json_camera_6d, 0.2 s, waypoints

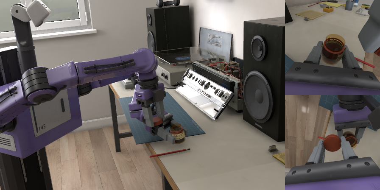R 45 86 1164, 18 93 32, 71 -35 61, 44. L 126 143 1196, 67 42 -61, -75 36 -56, 53. Camera 551, -8 -95 -30
{"right": {"position": [0.045, 0.086, 1.164], "rotation": [-0.676, -0.117, 0.727, 0.714, -0.346, 0.608], "gripper": 0.044}, "left": {"position": [0.126, 0.143, 1.196], "rotation": [0.018, -0.832, -0.555, -0.746, 0.358, -0.562], "gripper": 0.053}}

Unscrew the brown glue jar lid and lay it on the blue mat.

{"right": {"position": [0.043, 0.079, 1.161], "rotation": [-0.530, -0.198, 0.824, 0.837, -0.274, 0.473], "gripper": 0.034}, "left": {"position": [0.190, 0.132, 1.209], "rotation": [0.081, -0.845, -0.529, -0.713, 0.322, -0.623], "gripper": 0.043}}
